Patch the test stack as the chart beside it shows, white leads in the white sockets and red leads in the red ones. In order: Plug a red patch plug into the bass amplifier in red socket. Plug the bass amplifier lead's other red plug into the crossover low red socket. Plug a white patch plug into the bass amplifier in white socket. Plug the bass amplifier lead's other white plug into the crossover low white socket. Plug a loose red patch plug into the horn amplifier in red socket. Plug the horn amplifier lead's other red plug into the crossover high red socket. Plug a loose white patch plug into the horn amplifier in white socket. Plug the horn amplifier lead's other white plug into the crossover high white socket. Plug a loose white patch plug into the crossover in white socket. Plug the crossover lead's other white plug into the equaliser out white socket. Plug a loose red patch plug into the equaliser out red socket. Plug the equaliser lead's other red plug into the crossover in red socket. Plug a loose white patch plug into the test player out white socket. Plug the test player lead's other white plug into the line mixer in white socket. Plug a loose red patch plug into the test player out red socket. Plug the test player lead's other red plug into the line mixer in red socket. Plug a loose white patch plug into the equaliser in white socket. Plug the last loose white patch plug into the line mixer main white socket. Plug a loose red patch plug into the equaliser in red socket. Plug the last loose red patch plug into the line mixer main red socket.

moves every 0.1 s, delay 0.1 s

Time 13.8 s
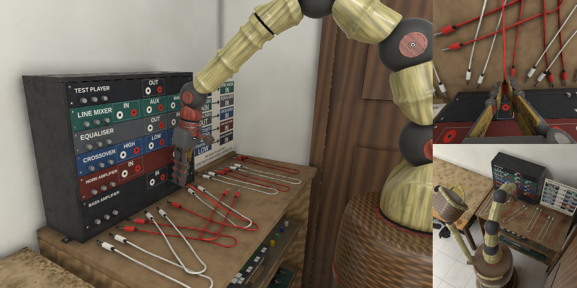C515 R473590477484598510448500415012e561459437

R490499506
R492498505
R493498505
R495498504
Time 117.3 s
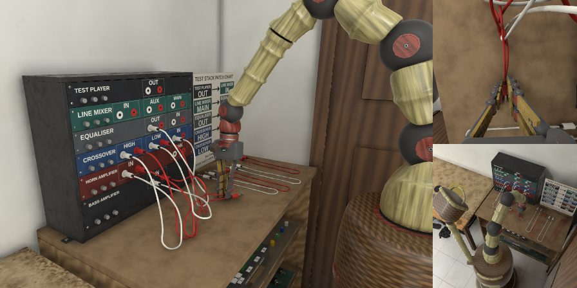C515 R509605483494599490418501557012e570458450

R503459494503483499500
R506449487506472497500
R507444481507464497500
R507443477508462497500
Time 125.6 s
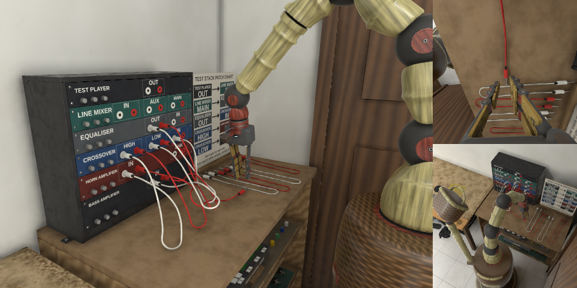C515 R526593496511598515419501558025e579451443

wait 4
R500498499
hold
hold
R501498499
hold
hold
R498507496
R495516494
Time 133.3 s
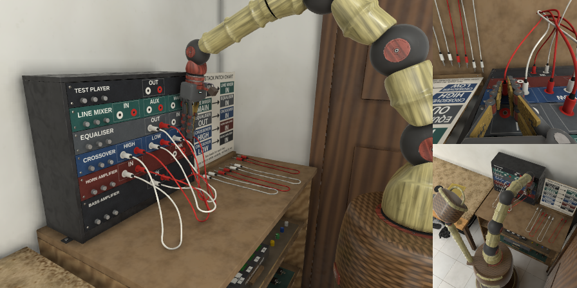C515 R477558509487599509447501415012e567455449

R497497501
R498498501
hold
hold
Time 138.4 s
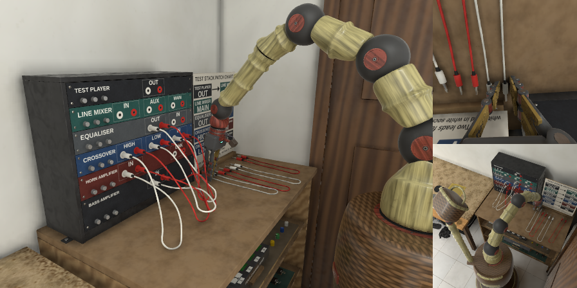C515 R495608532484598510446500416023e564472469

hold
hold
hold
hold
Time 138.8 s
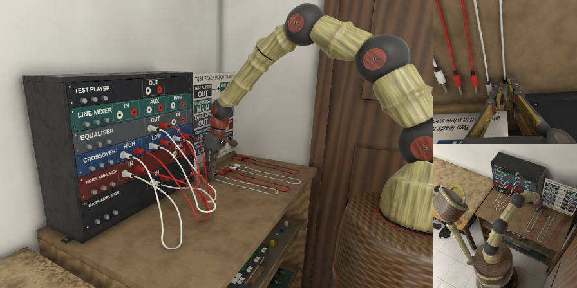C515 R495608532484598510445500416013e564472469

R502498499
R504489497
R506476495
R507458492500500500500
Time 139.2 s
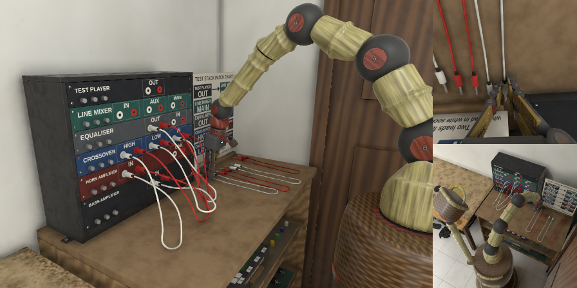C515 R496608532484598510446500416012e565471469

R507446489
R504439484
R500436480
R498437474499499499500
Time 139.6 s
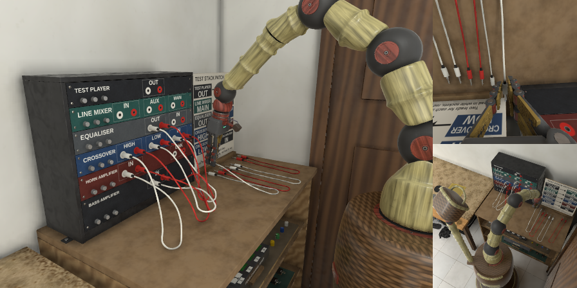C515 R498589528484598511446500416012e572460461

R497439470
R497441465
R495443461
R493446458
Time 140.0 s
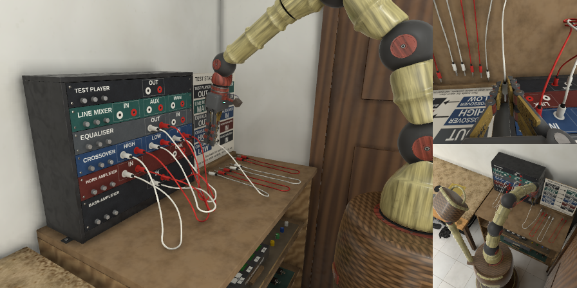C515 R497565517484598510446500416012e579449449

R490448456
R486450455
R484452454
R483454452499499500500
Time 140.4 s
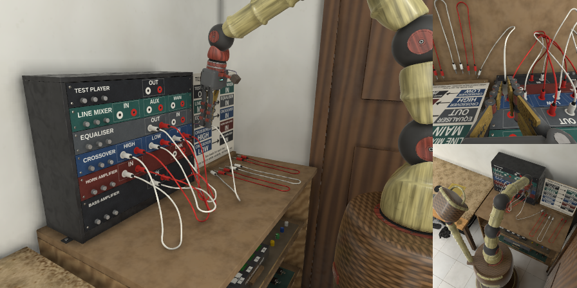C515 R493545500484598511446501416012e586442437

R483456449
R482458448
R479461448
R474465453
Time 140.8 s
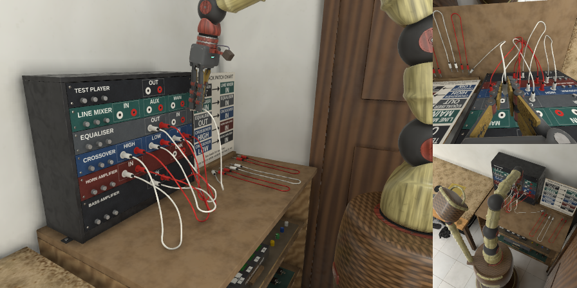C515 R486528481484598511447501415012e589438429

R469470460
R468479475
R470487490
R477495501
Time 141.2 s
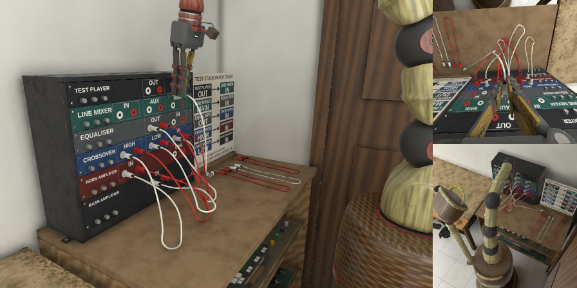C515 R475516465485598510447501415012e584439425

R484497505
R493498505
hold
hold
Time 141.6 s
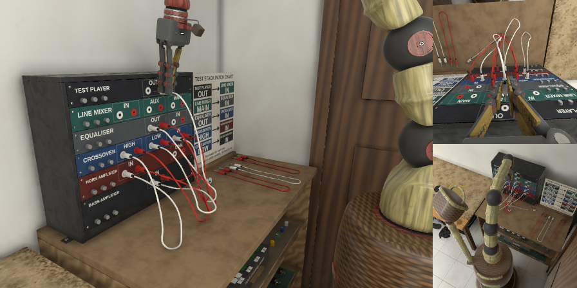C515 R467515466485598510447500415012e578441427

hold
hold
hold
hold
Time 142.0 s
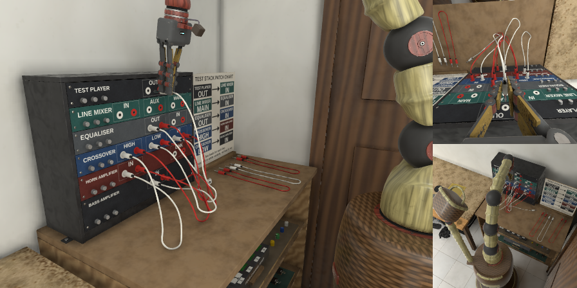C515 R467515466484598510447500415012e578441427

hold
R502498501
hold
hold
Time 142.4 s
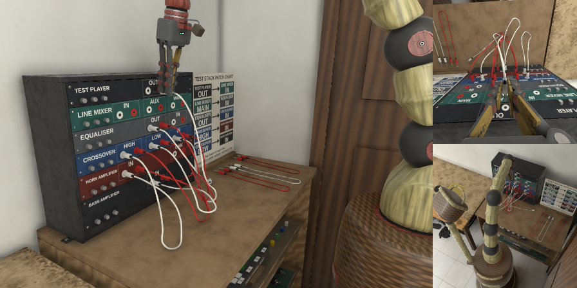C515 R467515466484598510447500415012e578441427

R501499500
hold
R498498502
R493497505501499499500
R490497508
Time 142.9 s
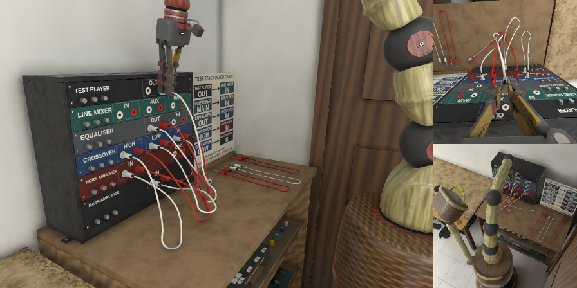C515 R466515467484598510447500415012e577442427

R490499507
R492499507
R493498506
R495498504
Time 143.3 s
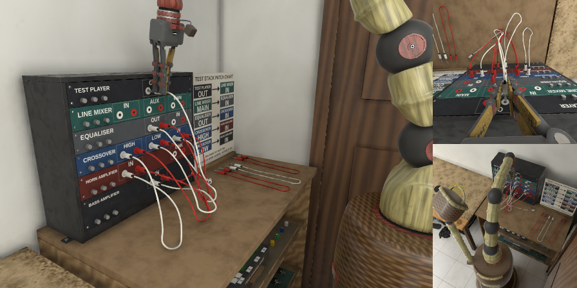C515 R462515470486598510448501415012e572444429

R497498502
hold
hold
hold
hold
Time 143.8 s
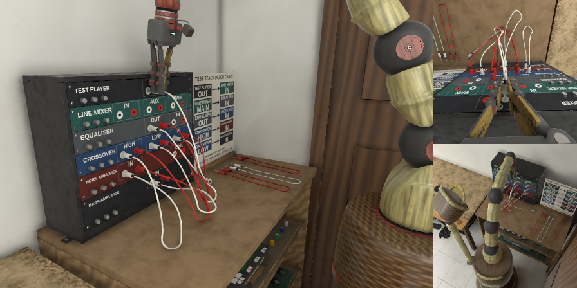C515 R460515471485598511448501415012e570445430

hold
R502498499
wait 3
R495497503
R489497507
R486498509
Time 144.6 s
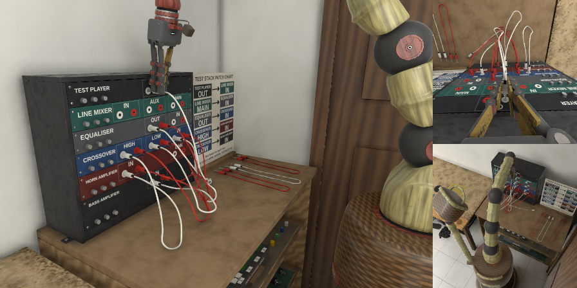C515 R460515471485598511448501415012e570446430

R485499509
R485498509
R485498509
R488498507
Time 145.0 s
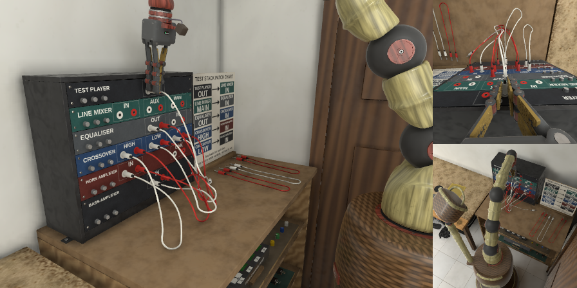C515 R456515473487599510448502415012e563450432

hold
R495499503
R498500501
R499500501
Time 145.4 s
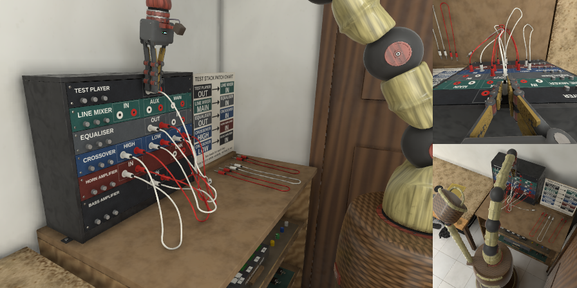C515 R455515474488599509448502415012e561452433

hold
hold
R500499500
R502498499501501502513
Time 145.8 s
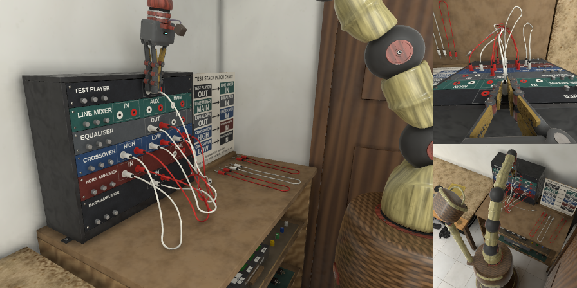C515 R456515474487599510448502415012e563450433

hold
hold
hold
R502498499500500501500
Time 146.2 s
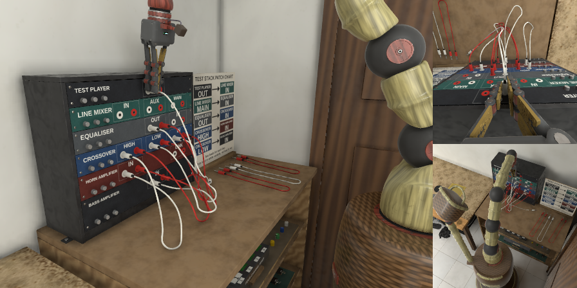C515 R456515474486598511448502415014e565449432

hold
R504497499
R507491497
R513484496
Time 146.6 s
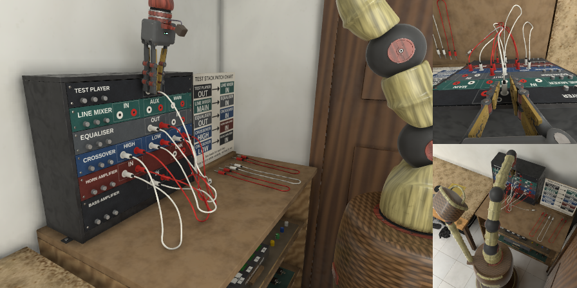C515 R456515473485598511448501415025e566448432

R525481502
R537485511
R543501528
R541518541500501500500
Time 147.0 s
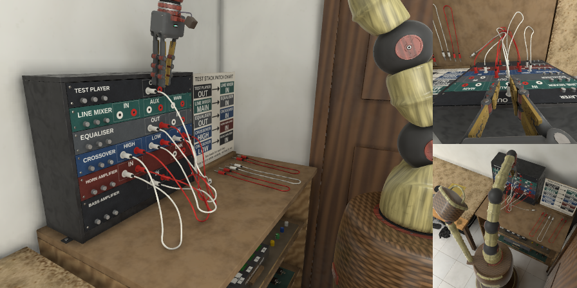C515 R464509474485598511448501415025e574444430

R536534549500506500500
R532539548500511500500
R530543544500517499500
R529545541500522500500
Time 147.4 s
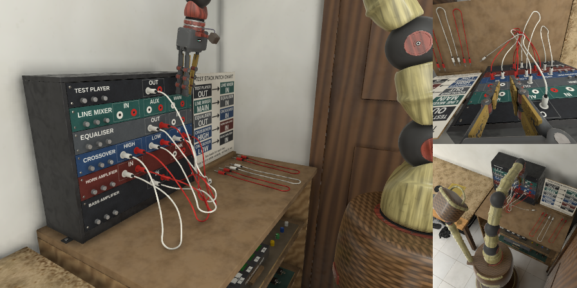C515 R479520492485598511442501419025e581442434

R526549537500524500500
R524552535500525500500
R520556532501525500500
R518558529501525500500
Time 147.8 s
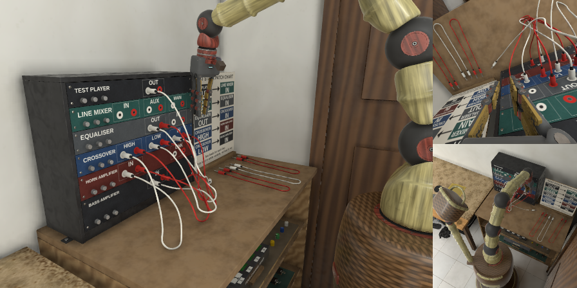C515 R489540508490598514419500441025e581445441

R515561523501524500500
R513562519501524501500
R510564514501524501500
R508562511501523500500
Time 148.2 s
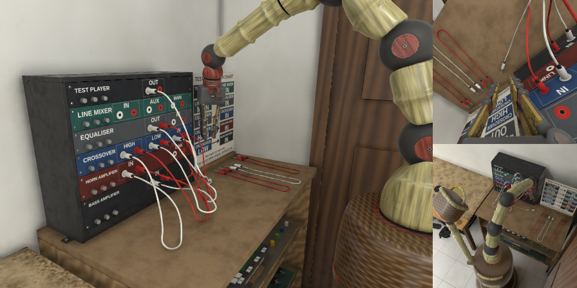C515 R496565518495598517404500471025e575451449

R505554506501518500500
R502542502501511500500
R501529499501506501500
R501519499
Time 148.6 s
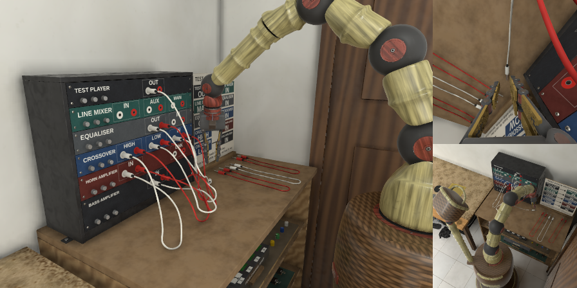C515 R498588522500598518400501496025e567461456

R501509499
hold
R500498499
hold
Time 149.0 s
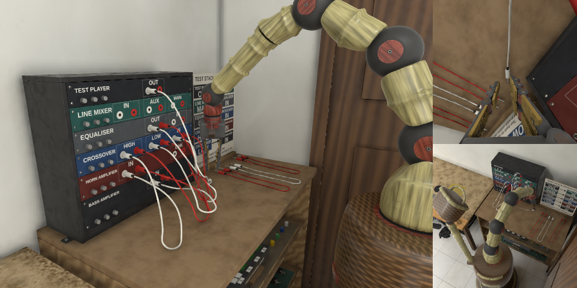C515 R498593522500598519400500498025e565463457

hold
hold
R500498499
hold
R500498498
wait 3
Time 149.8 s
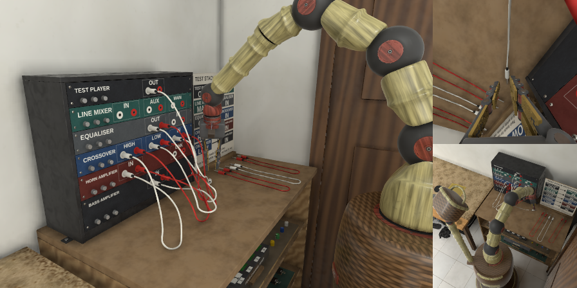C515 R498593522500598519400500498025e565463457

R499506495500501500500
R496516492
R496524491500501500500
R497524494500501500500
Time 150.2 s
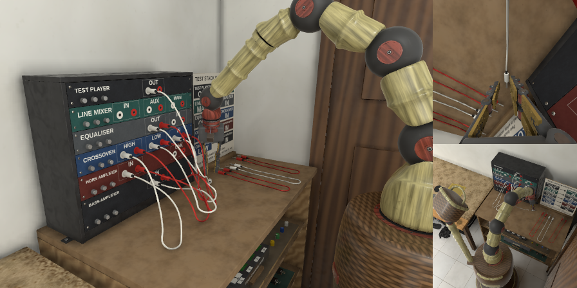C515 R497598520500598519400500499025e564465457

R499522495
R500518497
R500512498
R501507499
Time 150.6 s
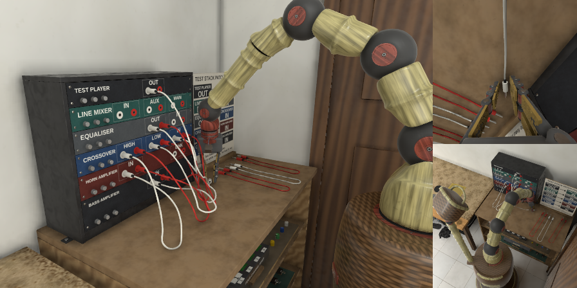C515 R496607519500598519400500500025e560469458

R501502499
hold
hold
hold
hold
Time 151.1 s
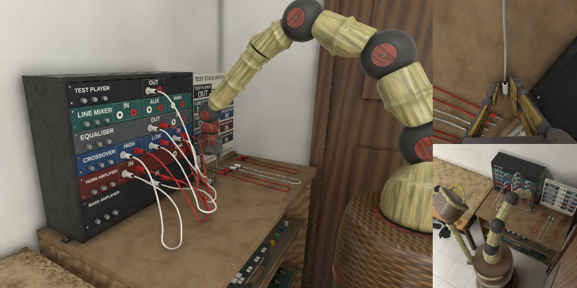C515 R496608519500598518400500500025e559470459

R501500499501500500475
Re492500504
hold
hold
hold
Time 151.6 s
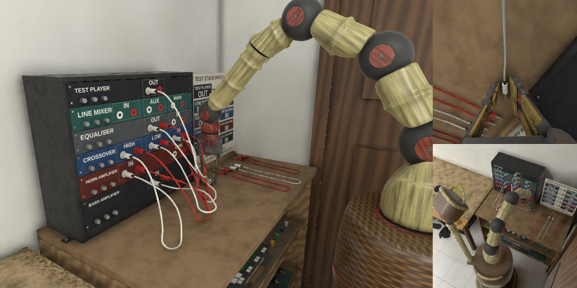C515 R496608519500598519400500500024e559470459

hold
hold
hold
hold
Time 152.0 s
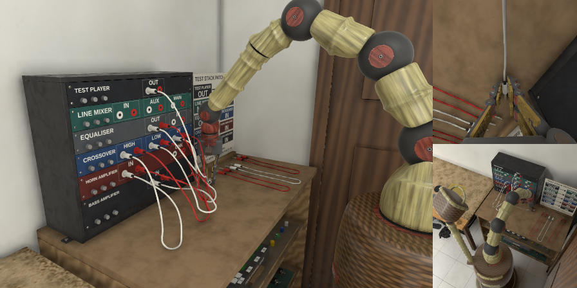C515 R496608519500598519400500500013e559470459

hold
R502498498
R504489498
R507476499
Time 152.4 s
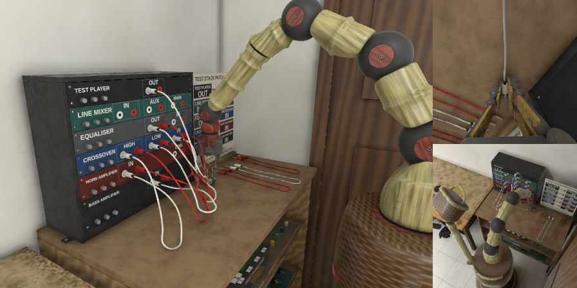C515 R496607518500598519400500500012e560469459

R508459499500500500500
R510449497
R510441493
R510437488
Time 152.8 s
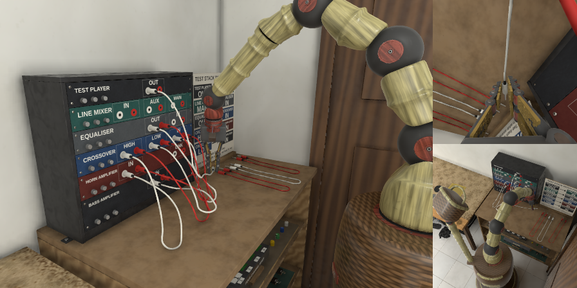C515 R499592518500598519400500500012e565462455

R511437481
R513440474
R514444466499497499500
R515448460499494499500
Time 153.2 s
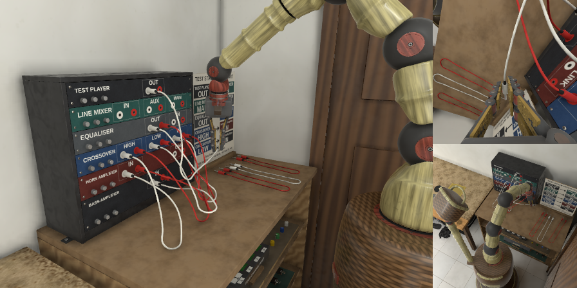C515 R504569510499598519400500499012e577449445

R515453454500489499500
R514457450500485499500
R511460447499483499500
R508463445499482500500
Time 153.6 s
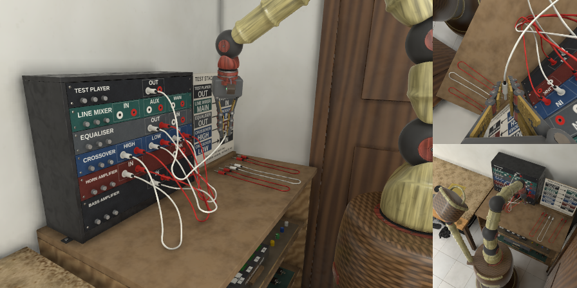C515 R510551492497598520401500483012e591439431

R502467442498482500500
R496470441499482499500
R487473442499483499500
R478476443499483499500
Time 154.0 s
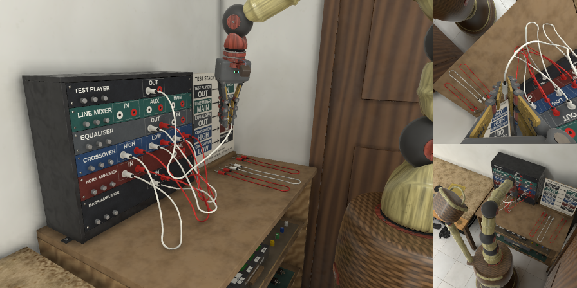C515 R510539469493598518409501460012e604434420

R468480447498482500500
R459483453498482500500
R450487461498482500500
R444490468499482500500
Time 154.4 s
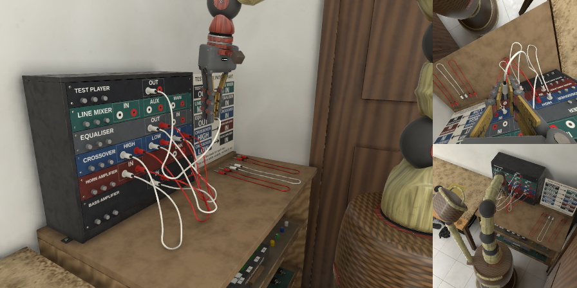C515 R496531449490598515421501439012e603434417

R440494476499482500500
R439495482499482501500
R441497490499484501500
R446498496500486502500
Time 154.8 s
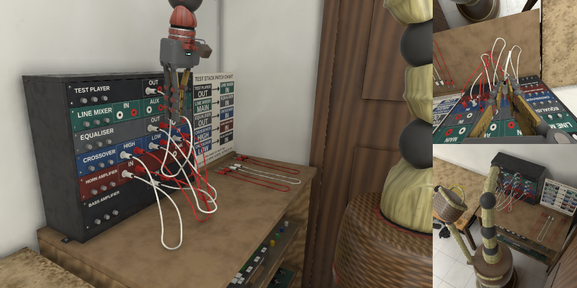C515 R472529440488599511438501422012e585438417

R457500501500491502500
R467499504500495502500
R478499506500498501500
R484499507
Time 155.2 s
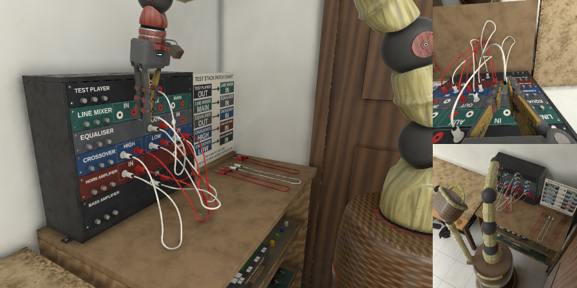C515 R455530440486598510447501415012e570445419

R491499506
hold
hold
hold
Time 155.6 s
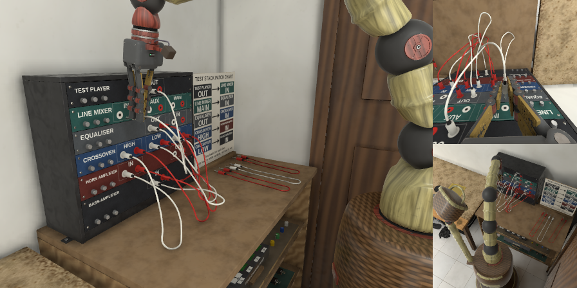C515 R452530442485598510447501415012e566447420

hold
hold
R501500502
R502499503
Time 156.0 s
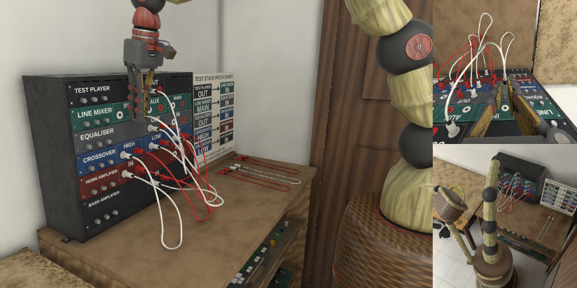C515 R452530442485598510447501415012e566447420

hold
R502498501
hold
hold
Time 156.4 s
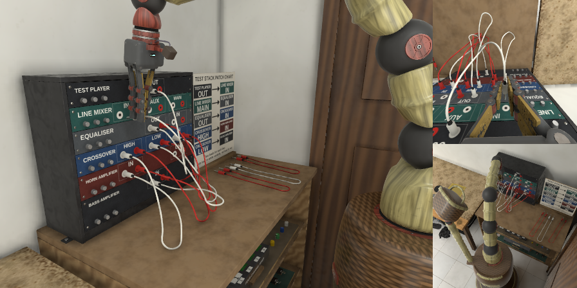C515 R452530442485598510447501415012e566447420

R496497504
R491496507
R489497509
R491499508
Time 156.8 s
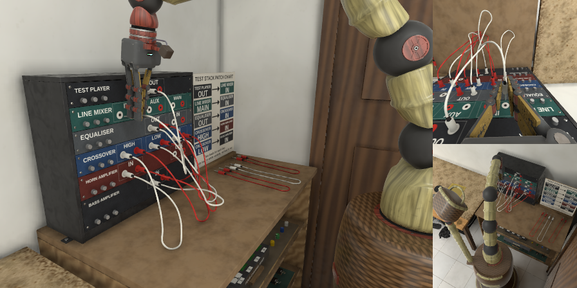C515 R449529443485598510447501415012e564449421

R492498507
R493497506
hold
hold
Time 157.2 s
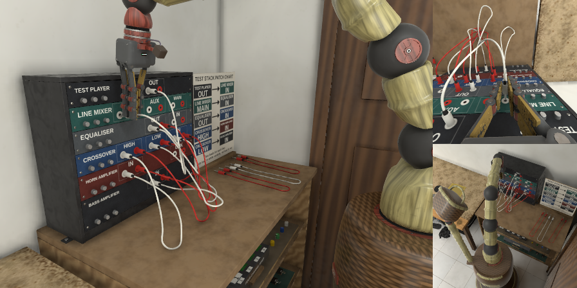C515 R446529446486599510447501415012e560451422

R502499500
R505499498
R508499496
R510498496
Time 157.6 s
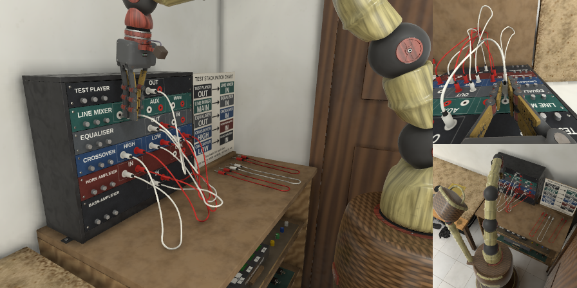C515 R447530445485598510447501415012e560451422

R507497497
hold
hold
hold
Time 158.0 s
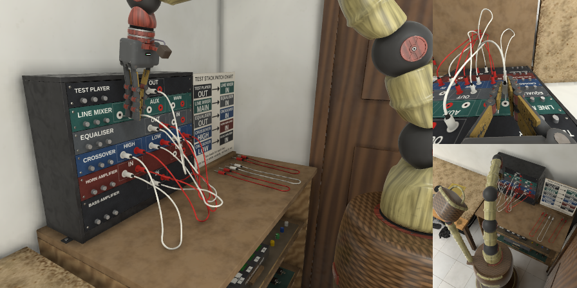C515 R449529444485598510447501415012e563449421

hold
hold
R502499502504499506500
R500501503507499511500
